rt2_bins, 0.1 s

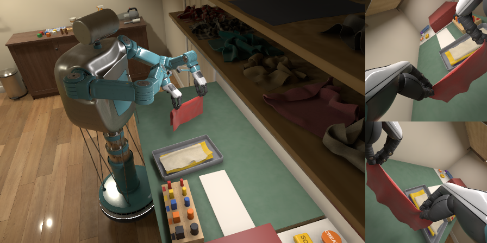R 419 45 223, 0 0 -100, 87 -50 0, 0, tips 11 38 125, 20 52 126, 5 53 126. L 526 191 223, 0 1 -100, -80 60 1, 0, tips 16 -37 125, 20 -52 126, 4 -52 125. Base. Camera 793 -1112 1033, -23 76 -60, 97 24 -6

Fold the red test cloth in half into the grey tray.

0 128 128 128 128 128 128 255 128 128 128 128 128 128 128 128 128 128 128 128 128 128 128 255 128 128 128 128 128 128 128 128 128 129 122 117
